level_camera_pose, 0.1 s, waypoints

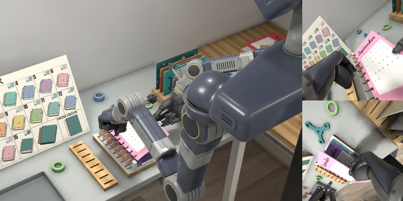R 44 1141 1323, -78 34 -53, 27 94 20, 0, tips 15 41 124, 24 53 125, 6 53 125, -10 42 56, -22 41 51. L -86 1142 1255, 0 100 -1, 59 -1 -81, 0, tips 21 -44 80, 18 -47 124, 6 -44 75, -10 -40 66, -22 -38 60. Base. Camera 2049, 2 62 78, 100 -3 0
R511785581422534447527594520000t500500500i500500500m500500500r500500500l500500500 L479785564500600499559499419000t500500500i500500500m500500500r500500500l500500500 B500500500

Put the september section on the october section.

R511787581422534448527594520000t501518493i498492496m500492496r500501500 L479785564500600500559500419000i500499501l500499500 B500501500
